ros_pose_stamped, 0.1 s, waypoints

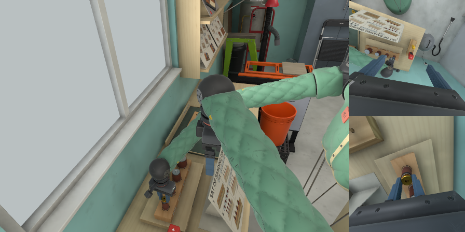R 839 218 146, 0 0 -100, 99 -16 0, 26. L 619 318 584, 0 0 -100, 0 100 0, 110. Base. Camera 581 770 1058, 25 -77 -59, -96 -26 -6
right_pose: {position: {x: 0.8386, y: 0.2177, z: 0.1460}, orientation: {x: -0.762, y: -0.648, z: 0.002, w: 0.001}}
right_gripper: {position: 0.0264}
left_pose: {position: {x: 0.6193, y: 0.3176, z: 0.5837}, orientation: {x: 0.000, y: -1.000, z: 0.000, w: 0.001}}
left_gripper: {position: 0.1100}
base: {forward: 0.0000, left: 0.0000, turn_left: 0.000}

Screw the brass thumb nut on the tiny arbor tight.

right_pose: {position: {x: 0.8390, y: 0.2182, z: 0.1451}, orientation: {x: -0.967, y: -0.253, z: 0.001, w: -0.001}}
right_gripper: {position: 0.0004}
left_pose: {position: {x: 0.6193, y: 0.3182, z: 0.5834}, orientation: {x: 0.000, y: -1.000, z: -0.001, w: 0.001}}
base: {forward: 0.0005, left: 0.0003, turn_left: 0.000}
